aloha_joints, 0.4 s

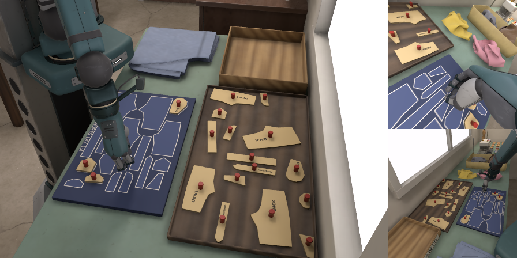R joints 21 17 126 20 26, 469 -124 64, -17 34 -92, 69 -63 -36, 5, tips 16 39 122, 23 58 124, 6 60 124. Torso joints 556. Base. Camera 1023 -493 738, -50 55 -67, 74 67 0
[0.360, 0.291, 2.194, 0.352, 0.450, 0.05, 0.016, 0.039, 0.122, 0.023, 0.058, 0.124, 0.006, 0.060, 0.124, 0.556, 0.000, 0.000, 0.000]

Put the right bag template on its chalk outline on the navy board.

[0.143, 0.425, 2.003, 0.330, 0.455, 0.17, 0.015, 0.031, 0.125, 0.023, 0.063, 0.125, 0.006, 0.063, 0.125, 0.556, 0.000, 0.000, 0.000]
